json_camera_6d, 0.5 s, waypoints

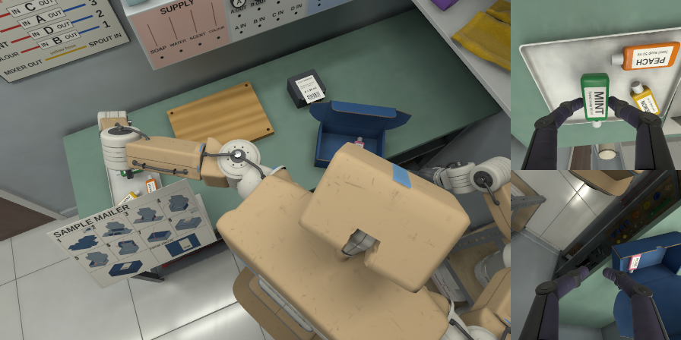R 515 29 1063, -3 3 100, -92 -39 -2, 20, tips 0 -19 146, 0 18 146. L -464 -5 1224, -16 43 89, 27 89 -37, 32, tips 0 25 146, 0 -24 146. Base. Camera 1173, -4 -37 -93
{"right": {"position": [0.515, 0.029, 1.063], "rotation": [-0.385, 0.922, -0.044, -0.922, -0.386, -0.018], "gripper": 0.020, "thumb": [0.000, -0.019, 0.146], "index": [0.000, 0.018, 0.146]}, "left": {"position": [-0.464, -0.005, 1.224], "rotation": [0.949, -0.185, 0.256, 0.273, 0.886, -0.374], "gripper": 0.032, "thumb": [0.000, 0.025, 0.146], "index": [0.000, -0.024, 0.146]}, "base": [0.000, 0.000, 0.000]}

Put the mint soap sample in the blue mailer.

{"right": {"position": [0.516, 0.029, 1.063], "rotation": [-0.386, 0.922, -0.044, -0.922, -0.387, -0.018], "gripper": 0.020, "thumb": [0.000, -0.019, 0.146], "index": [0.000, 0.018, 0.146]}, "left": {"position": [-0.339, -0.059, 1.211], "rotation": [0.999, -0.005, 0.053, 0.030, 0.878, -0.478], "gripper": 0.017, "thumb": [0.000, 0.010, 0.141], "index": [0.000, -0.002, 0.139]}, "base": [0.000, 0.000, 0.000]}
